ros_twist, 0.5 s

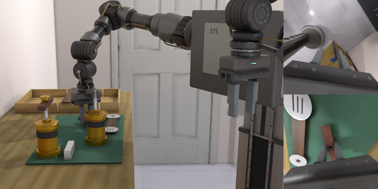R 368 -534 36, 0 -1 -100, 100 -7 0, 23. L 371 270 265, 0 0 -100, 100 -3 0, 43. Base. Camera 1001 803 483, -55 -81 -23, -83 56 0

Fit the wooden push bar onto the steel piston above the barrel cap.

right_twist: {linear: {x: 0.018, y: 0.062, z: 0.156}, angular: {x: 0.02, y: 0.00, z: 1.35}}
right_gripper: {position: 0.010}
left_twist: {linear: {x: 0.000, y: 0.000, z: 0.000}, angular: {x: 0.00, y: 0.00, z: 0.00}}
left_gripper: {position: 0.043}
cmd_vel: {linear: {x: 0.000, y: 0.000}, angular: {z: 0.000}}
